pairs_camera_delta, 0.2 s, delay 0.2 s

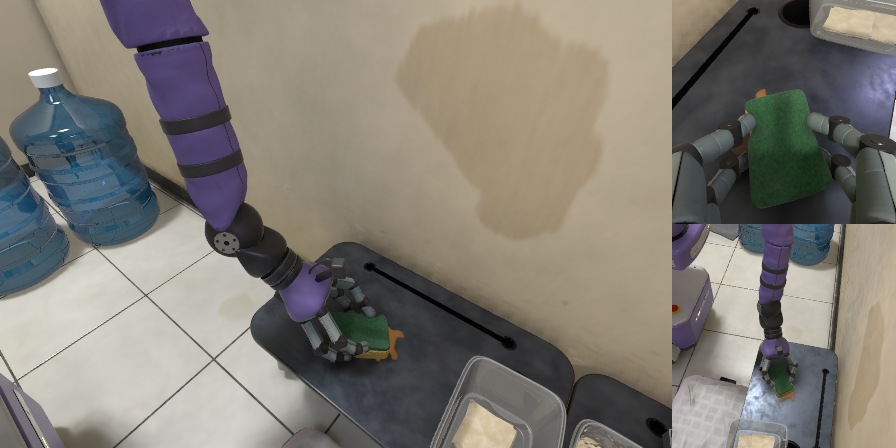R 33 171 556, 67 66 34, -23 62 -75, 45, tips 19 -33 147, 18 28 146, -18 35 147, -18 -34 147. Camera 749, -1 -77 -64

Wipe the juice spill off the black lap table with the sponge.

position x=+43 y=-14 z=+17 rotation rx=+0.0 ry=+0.3 rz=-0.5 grip=-15 thumb thumb_x=+0 thumb_y=+3 thumb_z=+0 index index_x=+0 index_y=-2 index_z=+0 middle middle_x=+0 middle_y=-4 middle_z=+0 ring ring_x=+0 ring_y=+4 ring_z=-1
